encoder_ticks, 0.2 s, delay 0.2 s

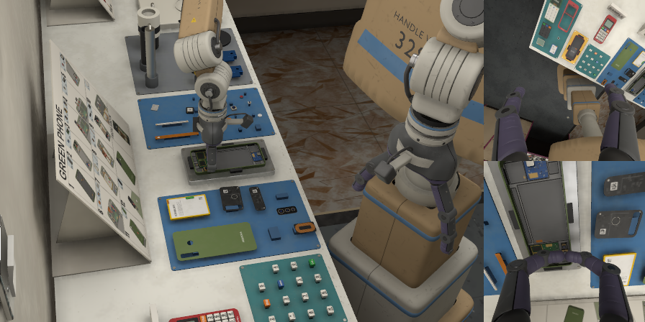R joints 49 63 -88 106 -60 -27 75, 249 -391 32, -1 -1 -100, 64 77 -1, 0, tips 0 -8 130, 0 8 131. L joints 129 11 -107 90 -82 38 -104, 386 136 416, 0 0 -100, 0 -100 0, 126, tips 0 75 146, 0 -74 147. Torso joints 597. Base. Camera 1002 404 1096, -53 -49 -69, -72 69 6
2601,2765,1052,3257,1362,1742,2904,0,0,-8,130,0,8,131,3516,2170,830,3069,1119,2479,865,126,0,75,146,0,-74,147,597,0,0,2048

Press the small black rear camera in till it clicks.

2583,2785,1062,3262,1400,1748,2932,1,0,-5,128,0,2,128,3516,2170,830,3068,1119,2479,864,126,0,75,146,0,-74,147,597,0,0,2048
